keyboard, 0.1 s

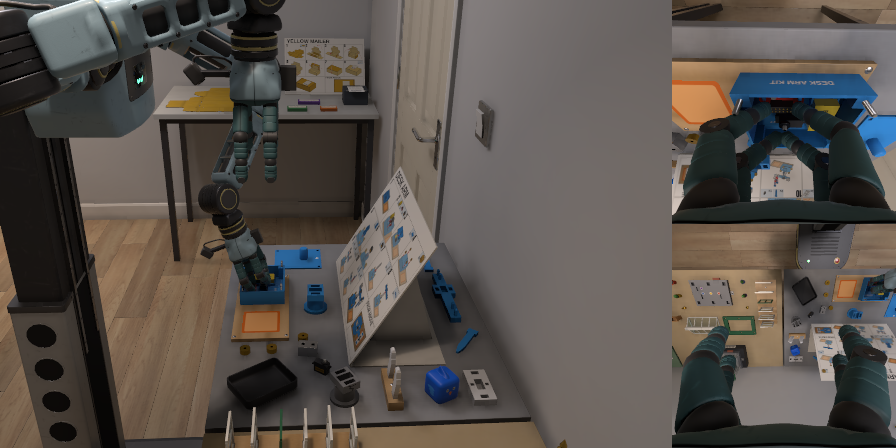R -102 280 804, 0 100 0, -7 0 100, 112, tips 19 -66 131, 19 66 131, -19 66 131, -19 -66 131. L -162 727 1216, 36 93 3, -7 0 100, 19, tips 19 15 130, 19 -20 130, -19 -8 129, -19 3 129. Base. Camera 1572, 1 43 90, 100 -2 0

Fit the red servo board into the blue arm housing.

L> x14 thumb 0 5 2 index 0 -7 2 middle 0 -5 2 ring 0 5 3
